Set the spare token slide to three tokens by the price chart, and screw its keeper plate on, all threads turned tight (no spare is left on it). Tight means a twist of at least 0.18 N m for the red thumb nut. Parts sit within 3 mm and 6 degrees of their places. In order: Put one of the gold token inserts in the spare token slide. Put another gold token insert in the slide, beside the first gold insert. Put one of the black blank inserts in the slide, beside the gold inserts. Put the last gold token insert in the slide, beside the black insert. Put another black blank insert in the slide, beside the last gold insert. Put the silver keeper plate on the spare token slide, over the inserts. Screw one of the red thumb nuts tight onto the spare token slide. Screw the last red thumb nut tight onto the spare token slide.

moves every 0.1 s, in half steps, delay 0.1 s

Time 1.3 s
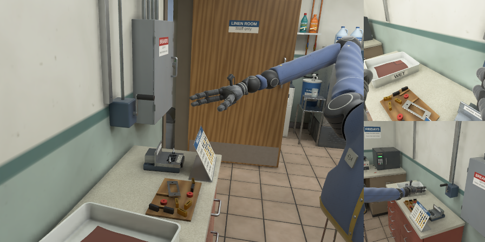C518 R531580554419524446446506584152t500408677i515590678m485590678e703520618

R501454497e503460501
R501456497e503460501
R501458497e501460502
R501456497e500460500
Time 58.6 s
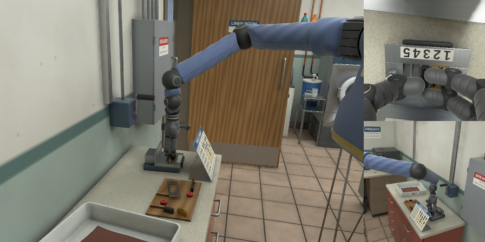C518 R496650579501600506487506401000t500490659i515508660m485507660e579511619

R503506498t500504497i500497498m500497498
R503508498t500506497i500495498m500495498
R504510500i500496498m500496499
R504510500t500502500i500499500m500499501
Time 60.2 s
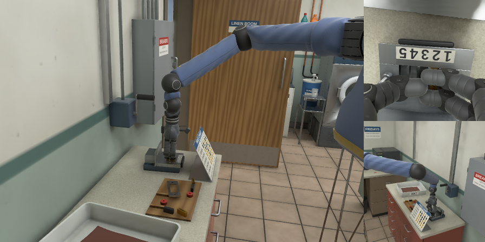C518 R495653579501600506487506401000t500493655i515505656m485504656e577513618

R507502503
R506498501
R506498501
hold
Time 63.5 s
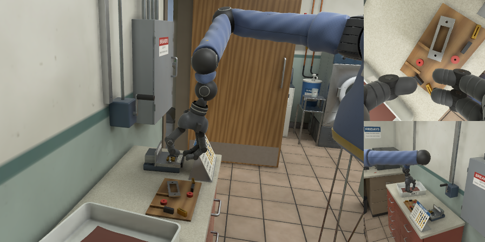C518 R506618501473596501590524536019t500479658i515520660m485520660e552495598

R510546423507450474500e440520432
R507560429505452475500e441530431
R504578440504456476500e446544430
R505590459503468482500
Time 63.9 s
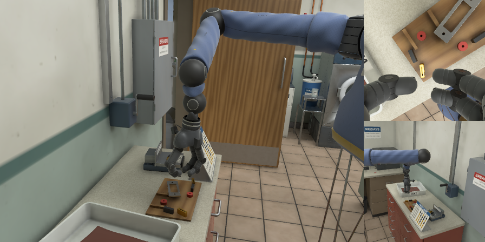C518 R507630485491600500574506567019t500479658i515520660m485520660e538497582

R505594475501482487500
R504576491500492493500
R504556495
R503530498
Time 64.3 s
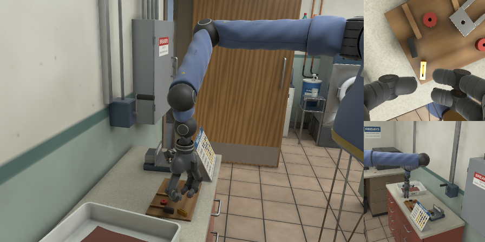C518 R508648481501600501565499576019t500479658i515520660m485520660e530509572

hold
hold
hold
R502508496
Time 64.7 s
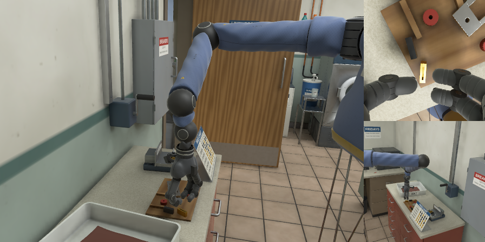C518 R508651481500600500565499576019t500479658i515520660m485520660e530512572

R502518496
R502528496e498516497
R502528496
R503524498
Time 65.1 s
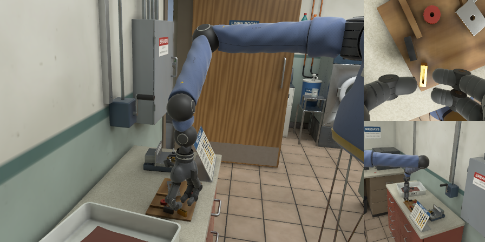C518 R508656480500600500565500576019t500479658i515520660m485520660e530514571

R503518498
R502514499
R502510499
hold
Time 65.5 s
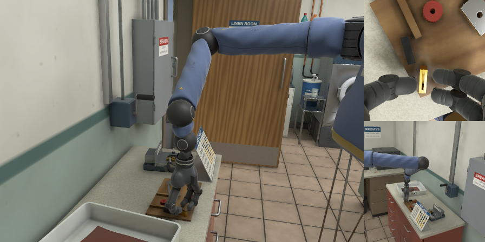C518 R508660481500600501565499576019t500479658i515520660m485520660e529517570

hold
R502498496
hold
hold
hold
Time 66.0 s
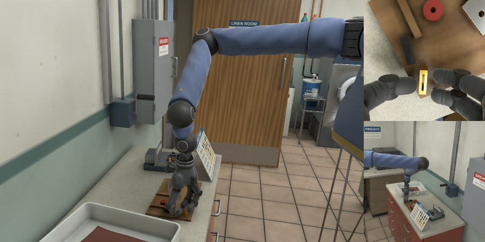C518 R508661480500600500565500576019t500479658i515520660m485520660e529517570

R502496499t500505501i500495500m500495500
hold
Rt500505500i500495500m500495500
Rt500504500i500495500m500495500
Ri500495500m500495500
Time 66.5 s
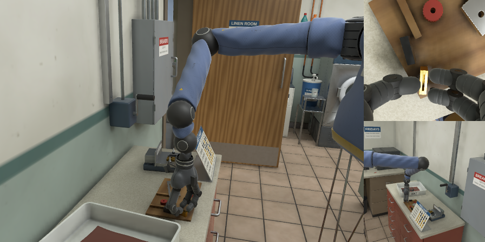C518 R508660481500600500565500576009t500484659i515515660m485515660e529517570

Rt500503500i500495500m500495500
Rt500500499i500499499m500499499
Rt500502497i500498498m500498498
R502496499t500503497
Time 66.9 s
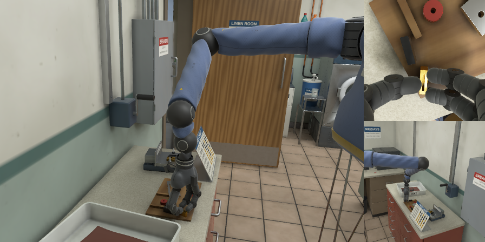C518 R508660481500600500565500576005t500485660i515512661m485512661e529517570

R502492499t500504498i500498499m500497499
R502478499m500498500
R503460498i500497499
R503436501499500503500t500504498m500497498
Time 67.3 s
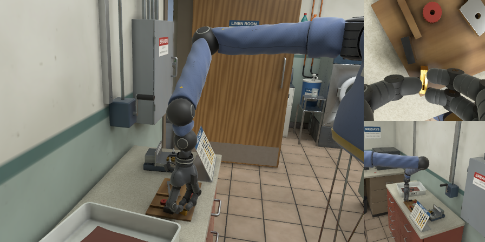C518 R508659481500600500565500576004t500485658i515512660m485512660e530516570

R501416509500496504500i500496498m500496498
R498402527500492512500t500505498e528432544
R499398550501488521500
R496408576503484527500t500506497i500495498m500495498
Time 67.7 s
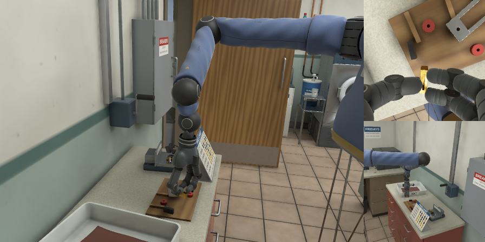C518 R507640485493600500562504578004t500486659i515512660m485512660e533506576

R494428594505482530500
R490450606510482531500t500507496i500494497m500494497e590476599
R489464614514480529500e594486594
R486474616516480521500e594498587
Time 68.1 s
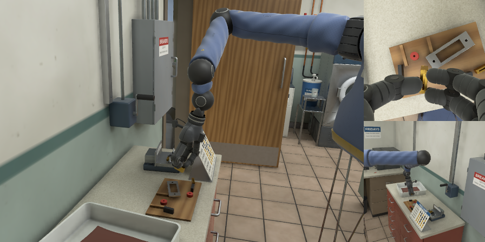C518 R505626506472596502549513586003t500486659i515512660m485512660e549496596

R485482618518480513500e594504580
R485488621518480505500e594506573
R485492621518482498500e588506563
R483496622516482492500e577500550
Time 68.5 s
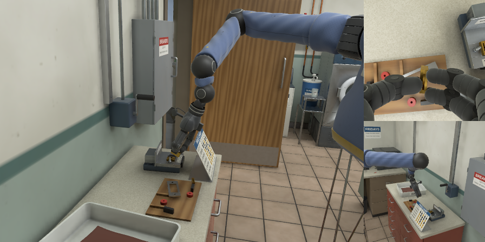C518 R501624528464593507536507593003t500486659i515512660m485512660e569496613

R480500622514482484500e567514542
R481504619508484476500e555524534
R482510621504484469500
R482522616503486467500
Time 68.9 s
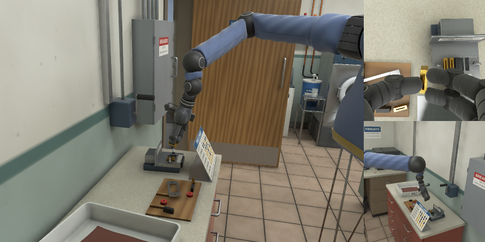C518 R497625558476597511522495597003t500486659i515512660m485512660e583498622

R479534613499488469500
R483552596498492478500
R490570570499498487500e479522490
R497572540500500493500
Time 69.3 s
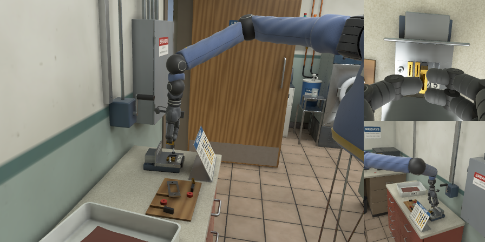C518 R494634580495600507513493599003t500486659i515512660m485512660e584500622

R498560515
R502540503
R503516498
hold
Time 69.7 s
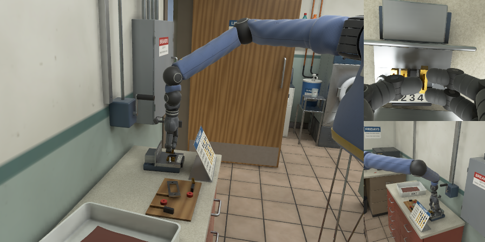C518 R493646584498600508513493599003t500486659i515512660m485512660e580505620

hold
hold
R510498496502500503500
R516502495503502505500
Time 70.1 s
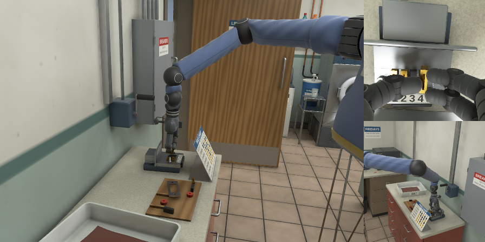C518 R493646584497600508513493599003t500486659i515512660m485512660e580505620

R520504494503502508500
R517504494
R511506495502500503500
R505510497
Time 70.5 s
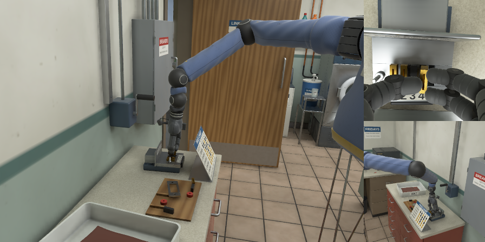C518 R497648583493599510514492599003t500486659i515512660m485512660e583506622

R502510499
R502506499t500508495
R502502496
R504500495
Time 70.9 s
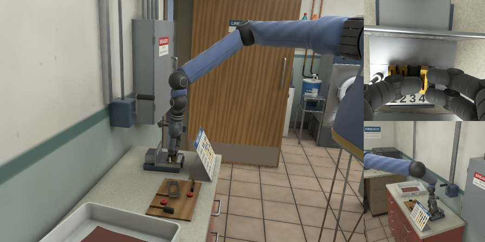C518 R497650583493599510514491599003t500486659i515512660m485512660e583507622

hold
R504498495498500501500
R503498498493500497500
R501498502487500494500
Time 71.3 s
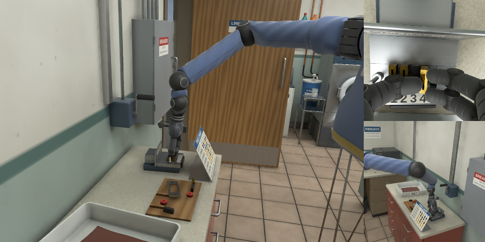C518 R497651583492599509514492599003t500486659i515512660m485512660e583507622

R500502504484500494500
R500502504484500494500
R502500503490500495500
hold
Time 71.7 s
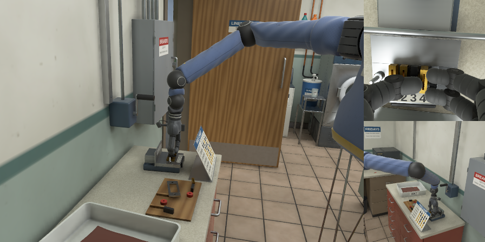C518 R496651584497600499514502599003t500486659i515512660m485512660e584508623

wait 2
Rt500504498i500497499m500497499
Rt500500499i500499500m500499500
Rt500498500i500502500m500502500
Rt500497500i500503500m500503500
Rt500496500i500505500m500505500
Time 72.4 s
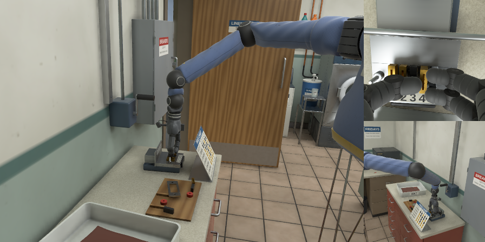C518 R496651584498600498514502599004t500485659i515512660m485512661e584508623

hold
Ri500503500
hold
hold
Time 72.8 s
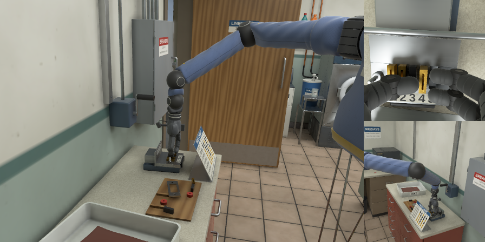C518 R497652584498600498514502599013t500481659i515517660m485516661e584508623

R501494497
R502492499
R503490498m500501500
R503488498
R502484496t500501500
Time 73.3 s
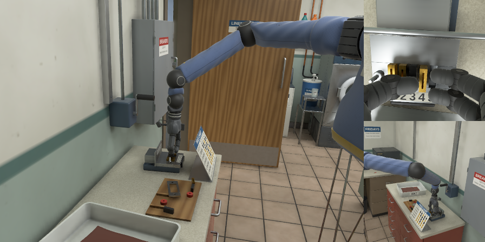C518 R497651584498600498514502599013t500481659i515517660m485517661e584508623

R501484497t500501500
hold
R502494499m500500499
hold
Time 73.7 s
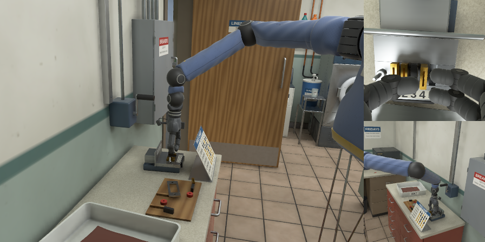C518 R497649584498600498514502599013t500482659i515517660m485517660e585507623

hold
R501498494502500499500t500505500i500495500m500495500
R501500494505500497500e476496489
R501502494i500495500
R501502497t500504500i500495500m500495500
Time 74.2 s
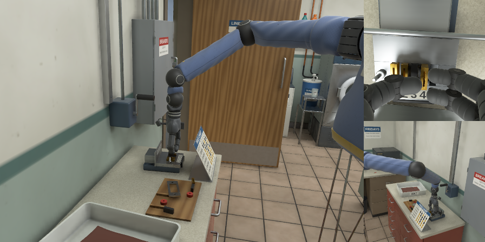C518 R496649584499600500514500599005t500486659i515513660m485513660e583507622

R503504498i500495500m500495500
R503502498t500504500i500495500m500495500
R503502498t500499500i500499500m500499500
R501504497t500502499i500498499m500499499
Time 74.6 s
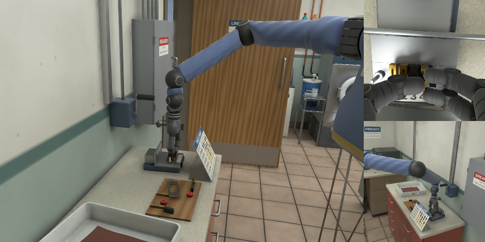C518 R497650584500600500514500599000t500490659i515508660m485508660e582507622

R501506497t500504497i500497498m500497498
R501508497t500506497i500495498m500495498
R502510496
R502512496
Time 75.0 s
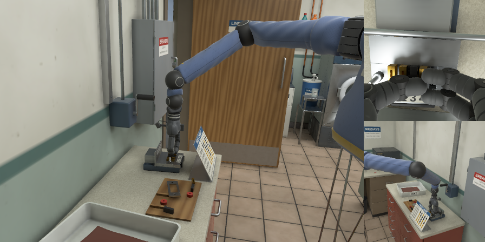C518 R496651584499600500514500599000t500493656i515505658m485506658e582507621

R502516496
R502518496i500498500
R502520496
R502522496
